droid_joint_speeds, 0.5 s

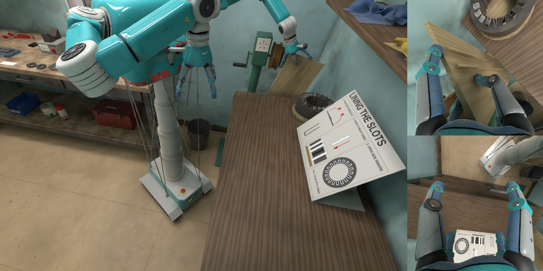R joints 81 41 -49 106 95 -111 -8, 402 -123 1282, 0 0 -100, 0 100 0, 126, tips 0 -73 123, 72 0 123, 0 72 123, -72 0 123. L joints 16 107 -45 105 66 -43 150, 383 652 1117, 38 34 -86, 52 -85 -10, 3, tips 0 5 122, 75 0 122, 0 -12 123, -84 0 118. Torso joints 652. Base. Camera 804 -490 1605, -50 50 -71, 69 73 3

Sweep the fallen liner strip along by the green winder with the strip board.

[0.00, 0.00, 0.00, 0.00, 0.00, 0.00, 0.00, 0.00, 0.000, 0.000, 0.000, 0.000, 0.000, 0.000, 0.000, 0.000, 0.000, 0.000, 0.000, 0.000, -1.01, -0.07, 1.08, -0.05, 0.02, -0.06, -0.05, 1.00, 0.000, 0.000, 0.000, 0.000, 0.000, 0.000, 0.000, 0.000, 0.000, 0.000, 0.000, 0.000, 0.001, 0.000, 0.000, 0.000]
